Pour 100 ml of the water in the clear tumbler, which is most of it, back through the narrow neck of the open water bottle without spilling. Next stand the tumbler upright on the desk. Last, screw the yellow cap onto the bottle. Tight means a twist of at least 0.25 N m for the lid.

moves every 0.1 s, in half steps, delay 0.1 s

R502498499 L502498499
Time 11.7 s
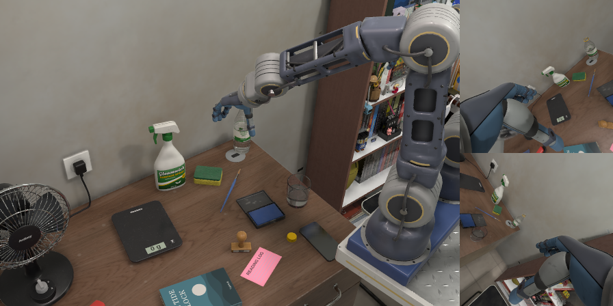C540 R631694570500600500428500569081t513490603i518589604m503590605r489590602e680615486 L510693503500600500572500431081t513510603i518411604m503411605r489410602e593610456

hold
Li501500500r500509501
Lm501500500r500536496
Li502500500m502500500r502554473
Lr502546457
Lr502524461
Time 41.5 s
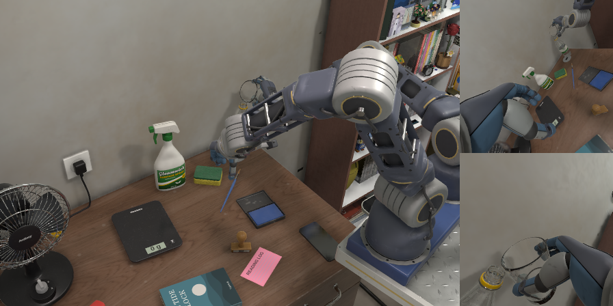C540 R529759639454564562501430572070t513499605i517581606m504580605r489579602e610693581 L504721494500600500544500410048t512491604i520431605m506431605r492466555e562621434

hold
hold
hold
hold
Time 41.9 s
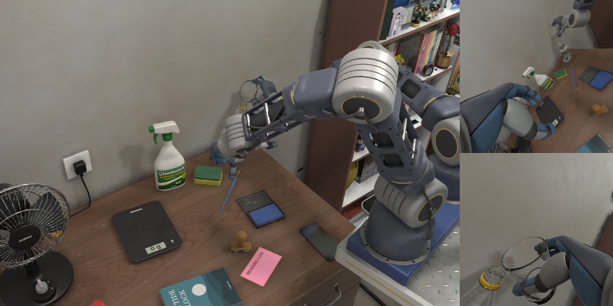C540 R529759639454564562501430572070t513499605i517581606m504580605r489579602e610693581 L504721494500600500544500410048t512491604i520431605m506431605r492466555e562621434

hold
hold
hold
hold
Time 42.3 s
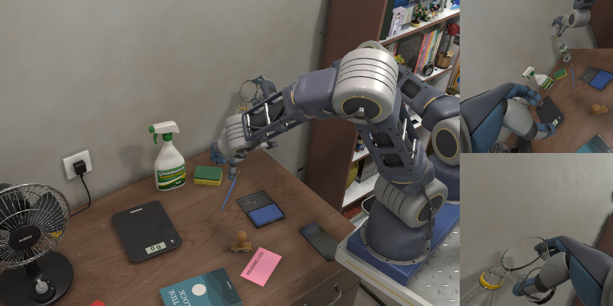C540 R529759639454564562501430572070t513499605i517581606m504580605r489579602e610693581 L504721494500600500544500410048t512491604i520431605m506431605r492466555e562621434

hold
hold
hold
hold
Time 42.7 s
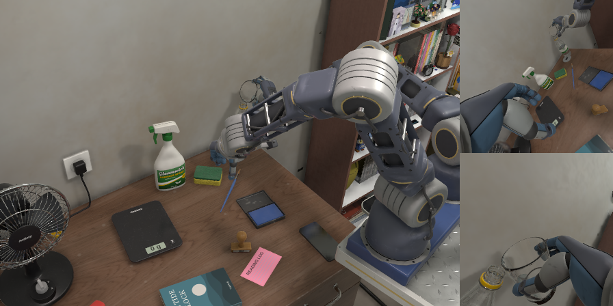C540 R529759639454564562501430572070t513499605i517581606m504580605r489579602e610693581 L504721494500600500544500410048t512491604i520431605m506431605r492466555e562621434

Rt501540495m500489499
hold
hold
hold
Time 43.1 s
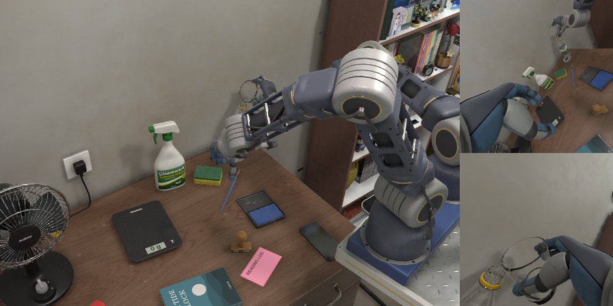C540 R529759639454564562501430572070t513499605i517582606m503580605r489579602e610693581 L504721494500600500544500410048t512491604i520431605m506431605r492466555e562621434

hold
hold
hold
hold
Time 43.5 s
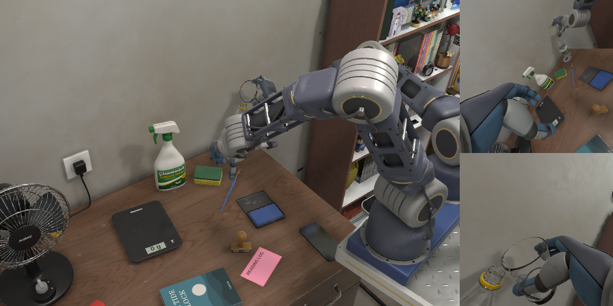C540 R529759639454564562501430572070t513499605i517582606m503580605r489579602e610693581 L504721494500600500544500410048t512491604i520431605m506431605r492466555e562621434

hold
hold
hold
hold
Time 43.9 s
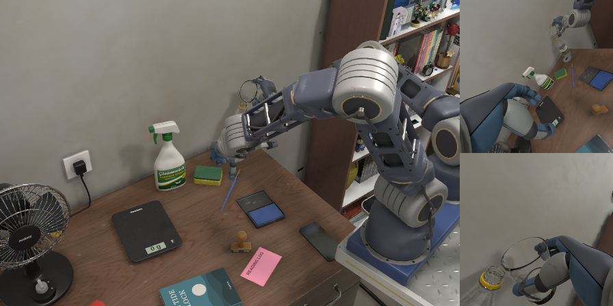C540 R529759639454564562501430572070t513499605i517582606m503580605r489579602e610693581 L504721494500600500544500410048t512491604i520431605m506431605r492466555e562621434

hold
hold
hold
hold
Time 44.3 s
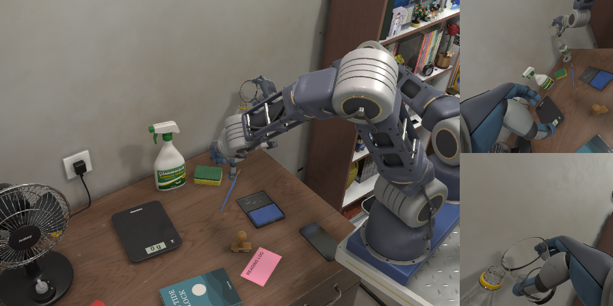C540 R529759639454564562501430572070t513499605i517582606m503580605r489579602e610693581 L504721494500600500544500410048t512491604i520431605m506431605r492466555e562621434

hold
hold
hold
hold
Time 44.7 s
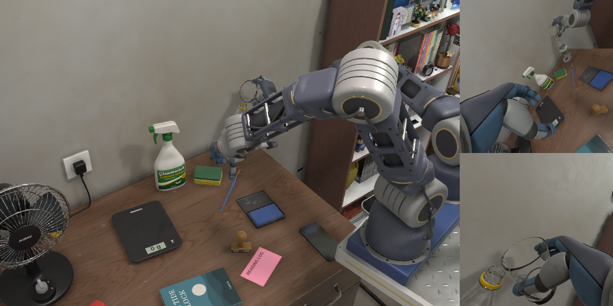C540 R529759639454564562501430572070t513499605i517582606m503580605r489579602e610693581 L504721494500600500544500410048t512491604i520431605m506431605r492466555e562621434

hold
hold
hold
hold
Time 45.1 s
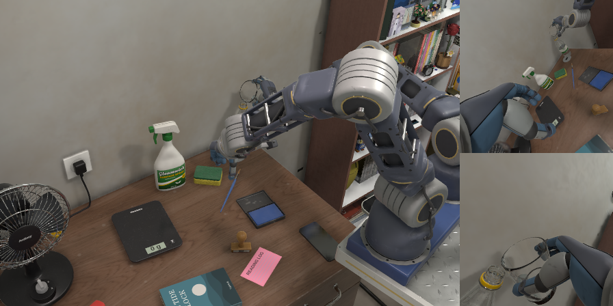C540 R529759639454564562501430572070t513499605i517582606m503580605r489579602e610693581 L504721494500600500544500410048t512491604i520431605m506431605r492466555e562621434

hold
hold
hold
hold
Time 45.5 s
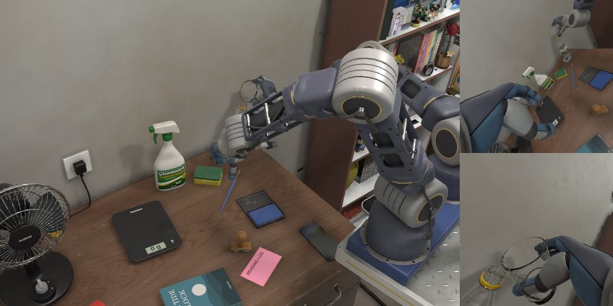C540 R529759639454564562501430572070t513499605i517582606m503580605r489579602e610693581 L504721494500600500544500410048t512491604i520431605m506431605r492466555e562621434

hold
hold
hold
hold
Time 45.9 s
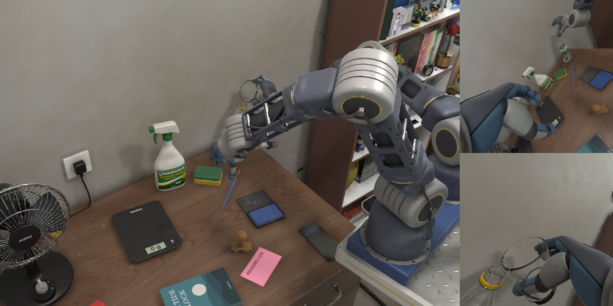C540 R529759639454564562501430572070t513499605i517582606m503580605r489579602e610693581 L504721494500600500544500410048t512491604i520431605m506431605r492466555e562621434

hold
hold
hold
hold
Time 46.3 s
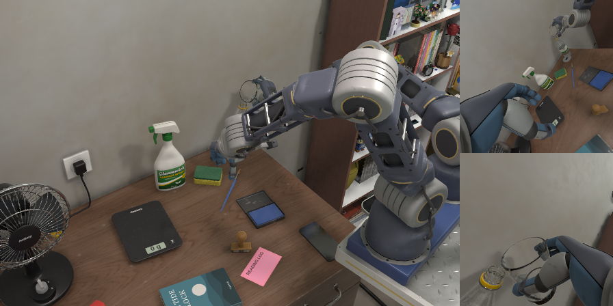C540 R529759639454564562501430572070t513499605i517582606m503580605r489579602e610693581 L504721494500600500544500410048t512491604i520431605m506431605r492466555e562621434

hold
hold
hold
hold
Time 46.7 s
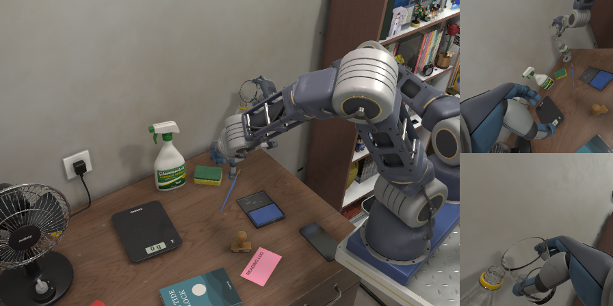C540 R529759639454564562501430572070t513499605i517582606m503580605r489579602e610693581 L504721494500600500544500410048t512491604i520431605m506431605r492466555e562621434

hold
hold
hold
hold
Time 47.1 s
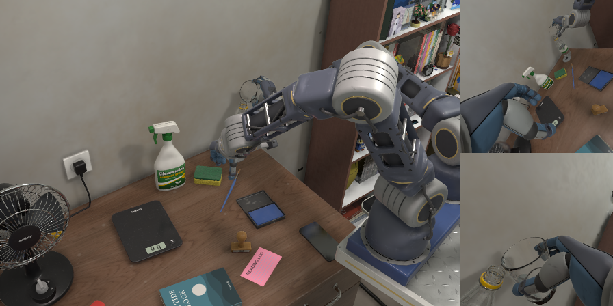C540 R529759639454564562501430572070t513499605i517582606m503580605r489579602e610693581 L504721494500600500544500410048t512491604i520431605m506431605r492466555e562621434

hold
hold
hold
hold
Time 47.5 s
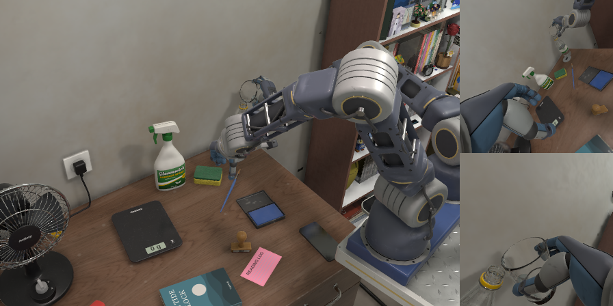C540 R529759639454564562501430572070t513499605i517582606m503580605r489579602e610693581 L504721494500600500544500410048t512491604i520431605m506431605r492466555e562621434

hold
hold
hold
Ri501480501m500488500
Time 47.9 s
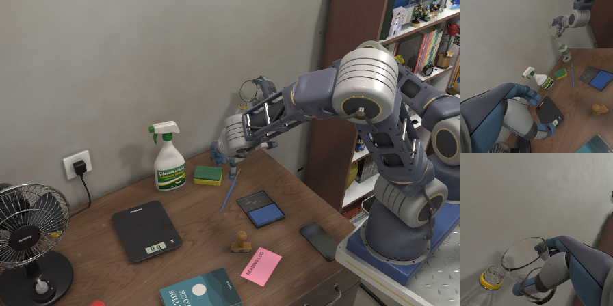C540 R529759639454564562501430572070t513499605i517582606m503580605r489579602e610693581 L504721494500600500544500410048t512491604i520431605m506431605r492466555e562621434

hold
hold
hold
hold
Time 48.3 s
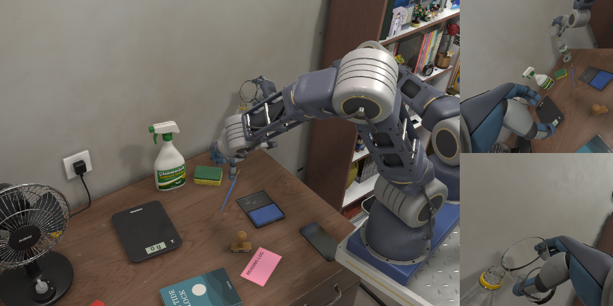C540 R529759639454564562501430572070t513499605i518581606m503580606r489579602e610693581 L504721494500600500544500410048t512491604i520431605m506431605r492466555e562621434

hold
hold
hold
hold
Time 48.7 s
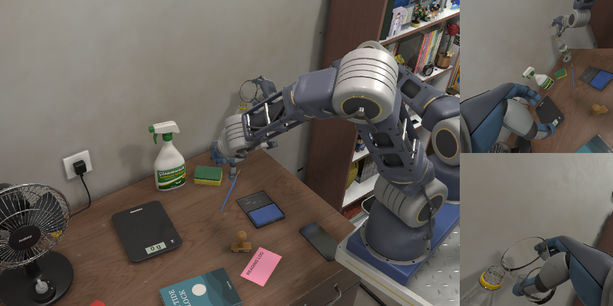C540 R529759639454564562501430572070t513499605i518581606m503580606r489579602e610693581 L504721494500600500544500410048t512491604i520431605m506431605r492466555e562621434

hold
hold
hold
hold
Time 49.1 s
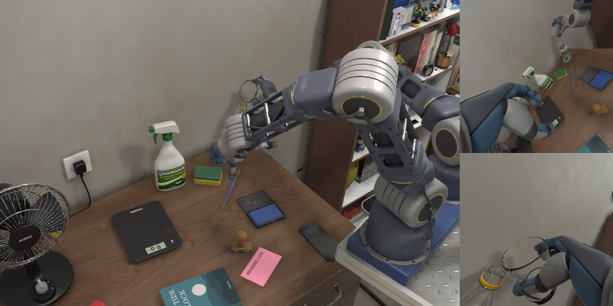C540 R529759639454564562501430572070t513499605i518581606m503580606r489579602e610693581 L504721494500600500544500410048t512491604i520431605m506431605r492466555e562621434

hold
hold
hold
hold
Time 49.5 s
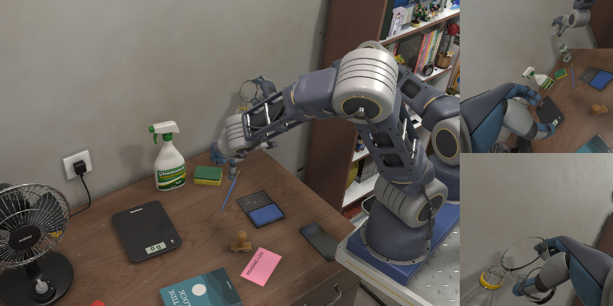C540 R529759639454564562501430572070t513499605i518581606m503580606r489579602e610693581 L504721494500600500544500410048t512491604i520431605m506431605r492466555e562621434

hold
hold
hold
hold
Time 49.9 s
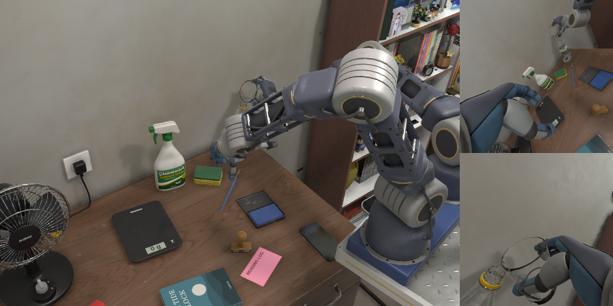C540 R529759639454564562501430572070t513499605i518581606m503580606r489579602e610693581 L504721494500600500544500410048t512491604i520431605m506431605r492466555e562621434

hold
hold
hold
hold
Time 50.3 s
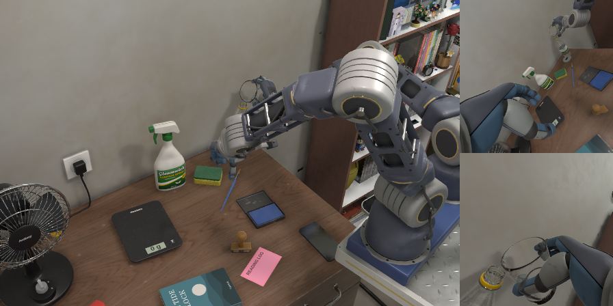C540 R529759639454564562501430572070t513499605i518581606m503580606r489579602e610693581 L504721494500600500544500410048t512491604i520431605m506431605r492466555e562621434

hold
hold
hold
hold
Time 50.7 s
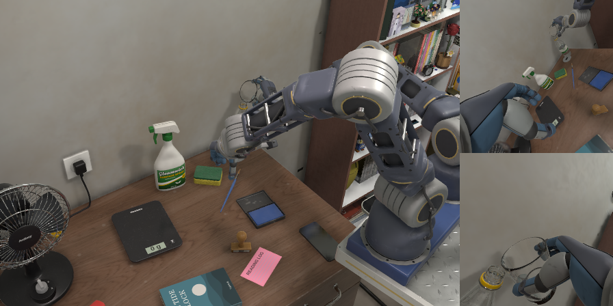C540 R529759639454564562501430572070t513499605i518581606m503580606r489579602e610693581 L504721494500600500544500410048t512491604i520431605m506431605r492466555e562621434

hold
hold
hold
hold
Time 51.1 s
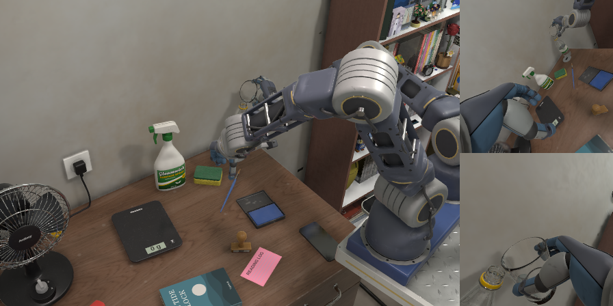C540 R529759639454564562501430572070t513499605i518581606m503580606r489579602e610693581 L504721494500600500544500410048t512491604i520431605m506431605r492466555e562621434

R506496498498500504500 L500494493501496502500
R510496498494500509500 L496490483501494502500
R519498499489500515500 L489484471501490504500
R525498497484500519500 L482476461500484507500e528488498
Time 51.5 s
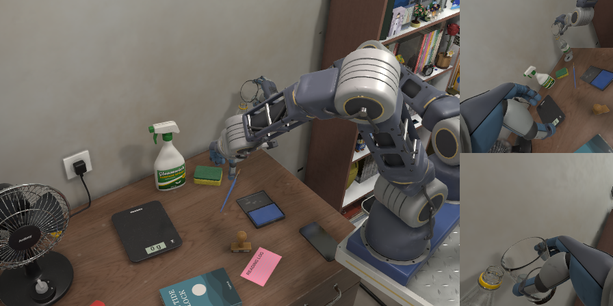C540 R530759638451564560504433574070t513499605i518581606m503580606r489579602e613692582 L503720492499600500547501412048t512491604i520431605m506431605r492466555e564620432

R530498498480500524500 L481470452500480507500e535486498
R532500500478500528500 L479468449501480509500e534488493
R533500499478500528500 L478468447501480509500
R534500496478500528500 L477468446501478509500
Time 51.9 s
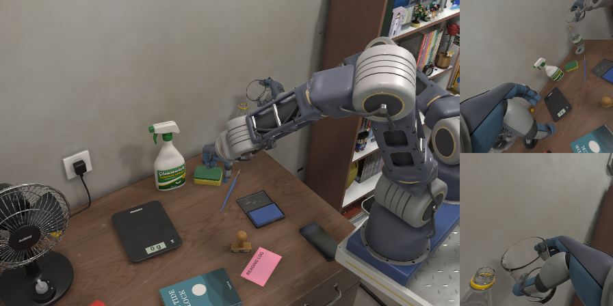C540 R536760638440562550515447584070t513499605i518581606m503580606r489579602e623692586 L497714482493600500559504419048t512491604i520431605m506431605r492466555e572617431

R534502489478500525500 L477468446501478509500
R532506475480496524500 L477468446501478509500
R533508453482492520500 L478468447501478509500
R535512432485490513500e551506510 L477468446501478509500
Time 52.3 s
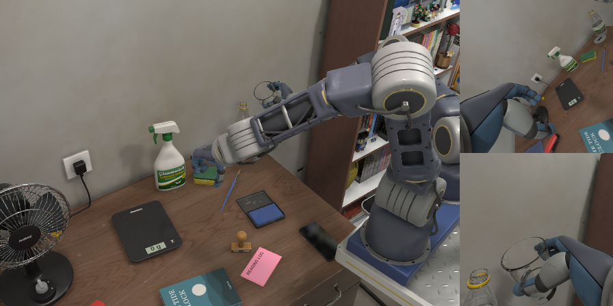C540 R542761634428557540522464591070t512499605i518582606m503581606r489579602e634692589 L492707470487599500571509430048t512491604i520431605m506431605r492466555e578616430

R534514415488488511500 L477468446501480509500
R535518407490486510500 L477468446501480509500
R534520403489484508500 L477468446501478509500
R534520405489484508500 L478468447501478509500
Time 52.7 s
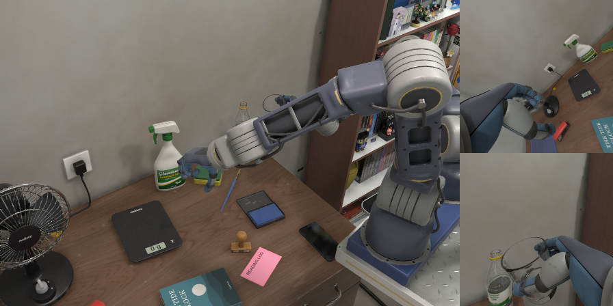C540 R549765615420554527515475596070t512499605i518582606m503581606r489579602e643694590 L486701459480598498581515443048t512491604i520431605m506431605r492466555e582614430

R532524407490486510500 L480470451500480507500
R533532408490486510500e529542504 L482474457500482507500
R532536407489484508500e532554500 L487480470499488506500
R532538409489486508500t503539495i499481501r501493501e526554499 L493488480500492503500
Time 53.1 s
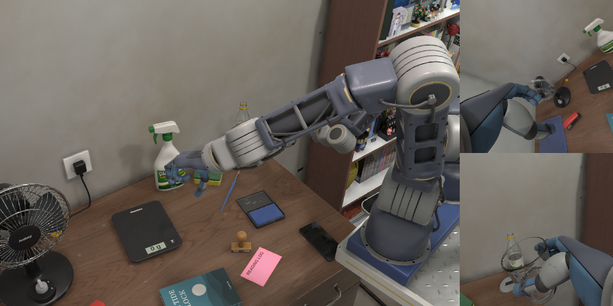C540 R555770597415550515507483598070t512499605i518582606m503581606r489579602e648699591 L482695450476597496587519454048t512491604i520431605m506431605r492466555e584614431

R531542412490486510500e517556496 L498494490
R530550418490486510500
R527558427489486508500
R523570435489484508500m500488499r500495500
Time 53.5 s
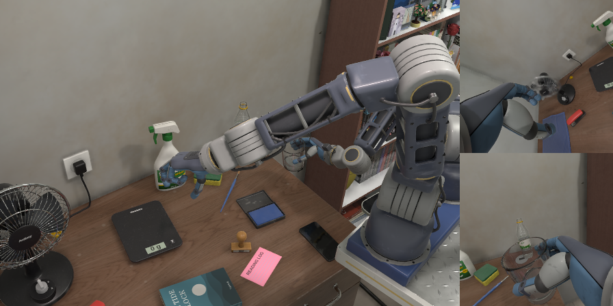C540 R561780578411545502498491600070t512499605i517582605m503581606r490579603e652712590 L480694447475597494588520457048t512491604i520431605m506431605r492466555e584614432

R519574447489486508500
R516572460490488507500
R511560470493492505500
R509544481497494502500
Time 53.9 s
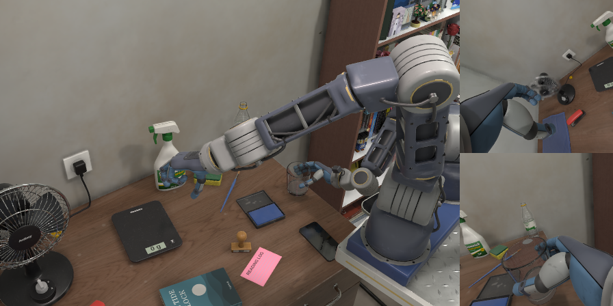C540 R565795565409540489488499599070t513499605i517582605m503581605r489579603e654726587 L480694447475597494588520457048t512491604i520431605m506431605r492466555e584614432

R504528492i500480501r501494501
R502518499
R502510499
R502504499
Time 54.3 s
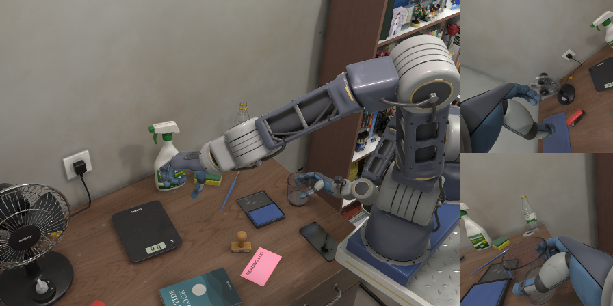C540 R566804563409539486485500599070t513499605i517582605m503581605r489579603e654732585 L480694447475597494588520457048t512491604i520431605m506431605r492466555e584614432

R502500499
hold
hold
hold
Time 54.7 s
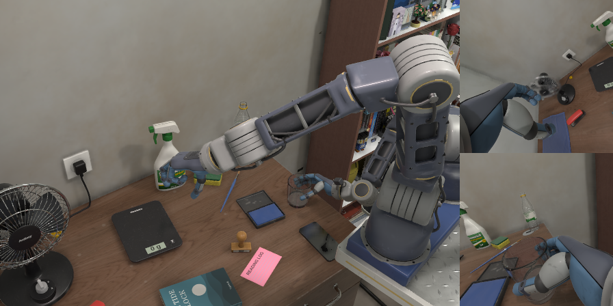C540 R566804563409539486485500599070t513499605i517582605m503581605r489579603e654732585 L480694447475597494588520457048t512491604i520431605m506431605r492466555e584614432

hold
hold
hold
hold
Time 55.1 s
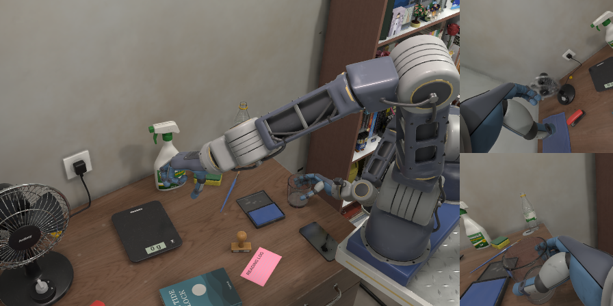C540 R566804563409539486485500599070t513499605i517582605m503581605r489579603e654732585 L480694447475597494588520457048t512491604i520431605m506431605r492466555e584614432

hold
hold
hold
hold
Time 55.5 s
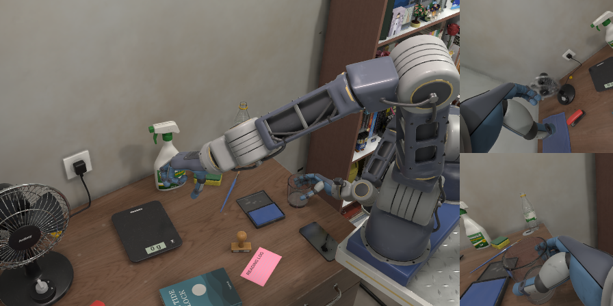C540 R566804563409539486485500599070t513499605i517582605m503581605r489579603e654732585 L480694447475597494588520457048t512491604i520431605m506431605r492466555e584614432

hold
Rt501539495m501488499r500495500
hold
hold
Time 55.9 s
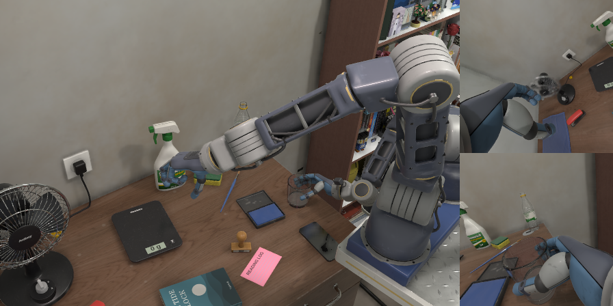C540 R566804563409539486485500599070t513499605i517582605m503581605r489579603e654732585 L480694447475597494588520457048t512491604i520431605m506431605r492466555e584614432

hold
hold
hold
hold
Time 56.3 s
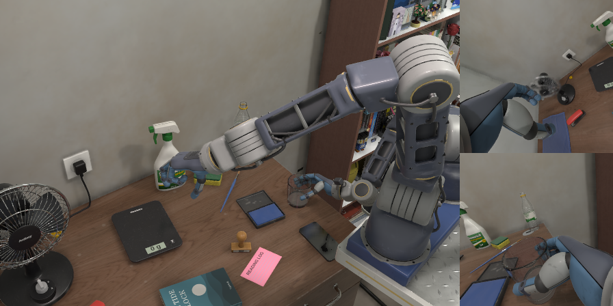C540 R566804563409539486485500599070t512499605i517582605m503581605r489579603e654732585 L480694447475597494588520457048t512491604i520431605m506431605r492466555e584614432

hold
hold
hold
hold
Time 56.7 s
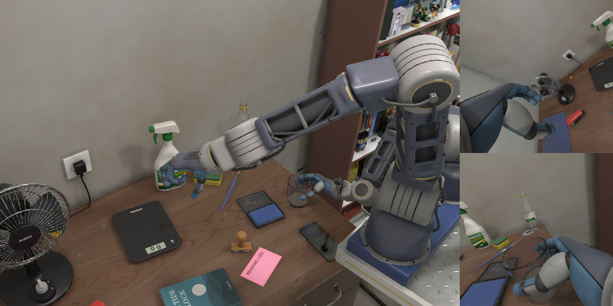C540 R566804563409539486485500599070t512499605i517582605m503581605r489579603e654732585 L480694447475597494588520457048t512491604i520431605m506431605r492466555e584614432

hold
hold
hold
Lt500502501i499497501m499504498
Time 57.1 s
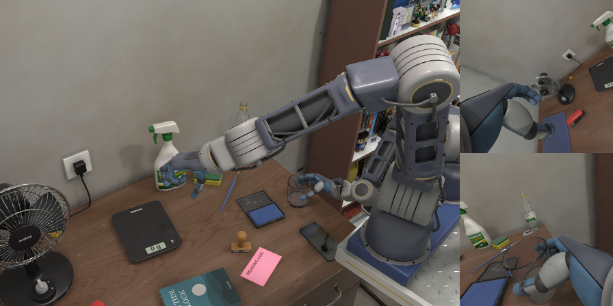C540 R566804563409539486485500599070t512499605i517582605m503581605r489579603e654732585 L480694447475597494588520457048t512491604i520431605m506431605r492466555e584614432

Lt500508501i497490501m499516491
Lt500514500i495484500m499527477
Lt501517499i495484498m500528466
Li495490497m501518467
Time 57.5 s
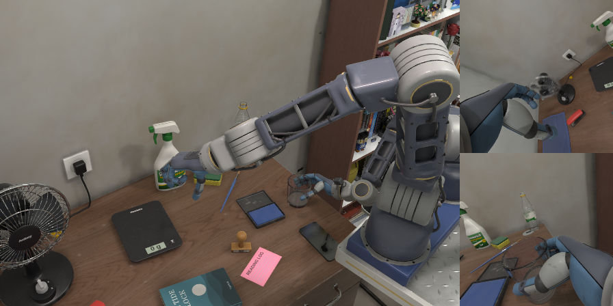C540 R566804563409539486485500599070t512499605i517582605m503581605r489579603e654732585 L480694447475597494588520457052t512498605i518421606m504446596r492466555e584614432

Lm501507479
Lt500502499m500501491
Lm500500496
hold
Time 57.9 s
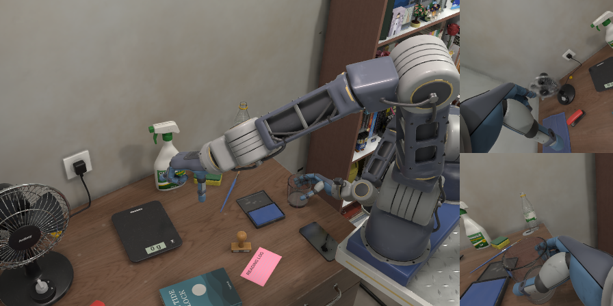C540 R566804563409539486485500599070t512499605i517582605m503581605r489579603e654732585 L480694447475597494588520457058t513510603i513414605m505463564r492466555e584614432

Lm500500499
hold
hold
hold
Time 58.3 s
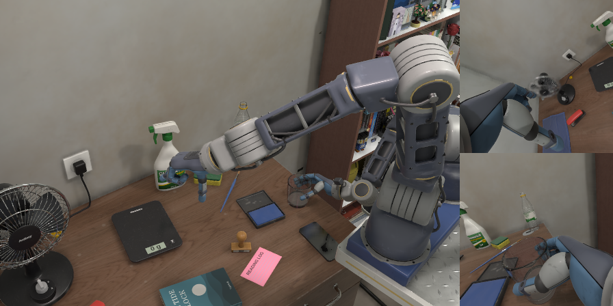C540 R566804563409539486485500599070t512499605i517582605m503581605r489579603e654732585 L480694447475597494588520457059t513510603i513415605m505463562r492466555e584614432

hold
hold
hold
hold
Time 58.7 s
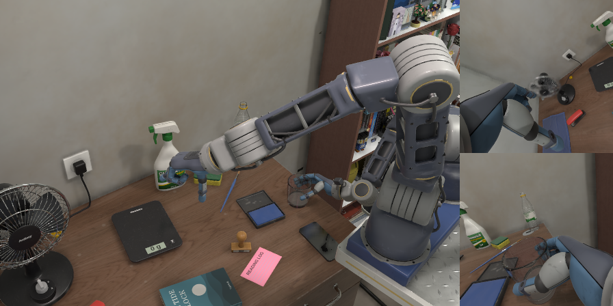C540 R566804563409539486485500599070t512499605i517582605m503581605r489579603e654732585 L480694447475597494588520457059t513510603i513415605m505463562r492466555e584614432

hold
hold
hold
hold
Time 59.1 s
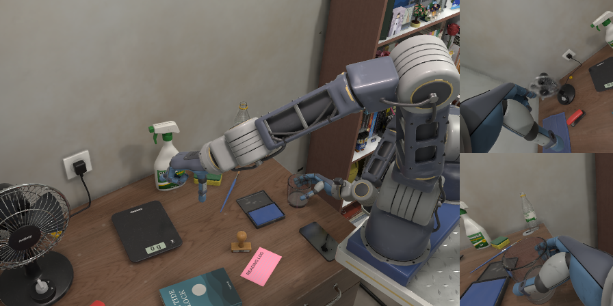C540 R566804563409539486485500599070t512499605i517582605m503581605r489579603e654732585 L480694447475597494588520457059t513510603i513414605m505463562r492466555e584614432

hold
hold
hold
hold
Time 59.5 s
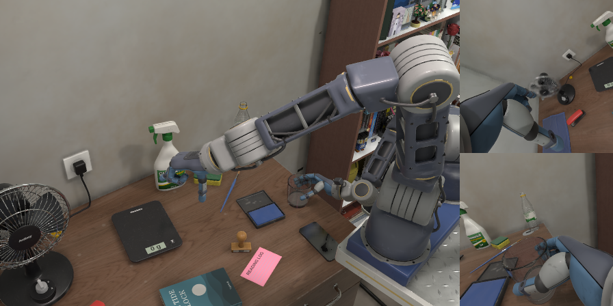C540 R566804563409539486485500599070t512499605i517582605m503581605r489579603e654732585 L480694447475597494588520457059t513510603i513414605m505463562r492466555e584614432

hold
hold
hold
hold
